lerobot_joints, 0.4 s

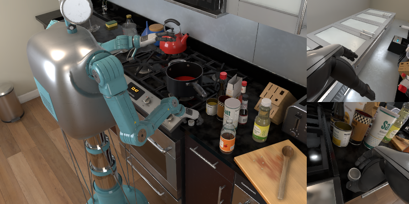R joints 2 14 -20 93 -16 -59 80, 455 -231 933, 24 24 -94, 71 -71 0, 51, tips 15 14 124, 21 80 126, 4 80 125. L joints 43 22 -61 126 -11 -43 31, 442 -73 1329, 77 -42 -48, -17 60 -79, 96, tips 15 12 123, 21 -106 124, 4 -106 125. Torso joints 536. Camera -377 -1111 1993, 45 66 -60, 79 -60 -7
{"right_j1.pos": 2.4, "right_j2.pos": 13.6, "right_j3.pos": -19.6, "right_j4.pos": 92.6, "right_j5.pos": -16.3, "right_j6.pos": -59.2, "right_j7.pos": 79.9, "right_grip.pos": 54, "right_thumb_x.pos": 15.2, "right_thumb_y.pos": 13.7, "right_thumb_z.pos": 124.5, "right_index_x.pos": 21.1, "right_index_y.pos": 80.0, "right_index_z.pos": 125.6, "right_middle_x.pos": 4.2, "right_middle_y.pos": 80.3, "right_middle_z.pos": 125.4, "left_j1.pos": 42.9, "left_j2.pos": 22.1, "left_j3.pos": -61.1, "left_j4.pos": 125.6, "left_j5.pos": -11.1, "left_j6.pos": -43.2, "left_j7.pos": 31.2, "left_grip.pos": 100, "left_thumb_x.pos": 15.2, "left_thumb_y.pos": 11.9, "left_thumb_z.pos": 123.1, "left_index_x.pos": 21.2, "left_index_y.pos": -105.7, "left_index_z.pos": 124.2, "left_middle_x.pos": 4.1, "left_middle_y.pos": -106.2, "left_middle_z.pos": 125.3, "t1.pos": 536.1}

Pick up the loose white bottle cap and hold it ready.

{"right_j1.pos": 2.4, "right_j2.pos": 13.6, "right_j3.pos": -19.6, "right_j4.pos": 92.6, "right_j5.pos": -16.3, "right_j6.pos": -59.2, "right_j7.pos": 79.9, "right_grip.pos": 54, "right_thumb_x.pos": 15.3, "right_thumb_y.pos": 13.4, "right_thumb_z.pos": 124.5, "right_index_x.pos": 21.0, "right_index_y.pos": 80.2, "right_index_z.pos": 125.6, "right_middle_x.pos": 4.2, "right_middle_y.pos": 80.4, "right_middle_z.pos": 125.4, "left_j1.pos": 48.8, "left_j2.pos": 24.4, "left_j3.pos": -76.8, "left_j4.pos": 114.9, "left_j5.pos": -23.3, "left_j6.pos": -19.9, "left_j7.pos": -4.2, "left_grip.pos": 100, "left_thumb_x.pos": 15.1, "left_thumb_y.pos": 11.9, "left_thumb_z.pos": 123.1, "left_index_x.pos": 21.2, "left_index_y.pos": -105.6, "left_index_z.pos": 124.3, "left_middle_x.pos": 4.0, "left_middle_y.pos": -106.1, "left_middle_z.pos": 125.3, "t1.pos": 535.8}
